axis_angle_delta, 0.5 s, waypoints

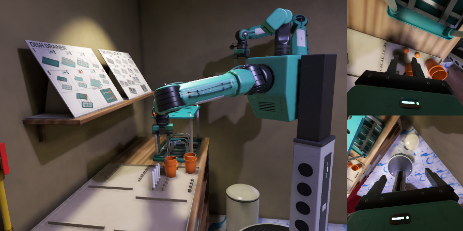R 399 -178 525, 0 0 -100, 0 -100 0, 110. L 480 435 129, 0 0 -100, -70 -72 0, 37. Base. Camera -530 1232 546, 74 -64 -19, -66 -75 -4

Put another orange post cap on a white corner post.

right position: 0.0 0.0 0.0
left position: -1.3 0.4 -9.0; rotation: 0.01 -0.02 -1.00 8.3
base: 0.0 0.0 0.0
